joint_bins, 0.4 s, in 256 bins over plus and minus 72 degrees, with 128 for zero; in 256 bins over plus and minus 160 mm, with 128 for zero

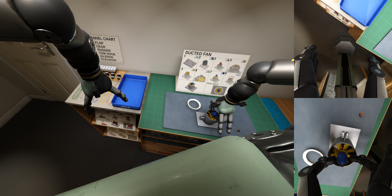R joints 15 116 -40 132 -56 4 -47, 290 -478 936, 1 0 -100, -98 21 -1, 29, tips 0 -25 128, 23 103 129, 0 22 130, -23 103 129. L joints 132 24 -105 121 -71 33 -82, 405 68 1121, 0 0 -100, 0 -100 0, 126, tips 0 76 145, 23 -74 147, 0 -74 147, -23 -74 147. Torso joints 750. Base. Camera 125 -23 1469, 59 -17 -79, -28 -96 0

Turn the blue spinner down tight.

123 131 130 128 133 128 39 59 128 128 128 128 128 128 128 128 128 128 128 128 128 128 128 128 128 128 128 255 128 128 128 128 128 128 128 128 128 128 128 128 128 128 128 128
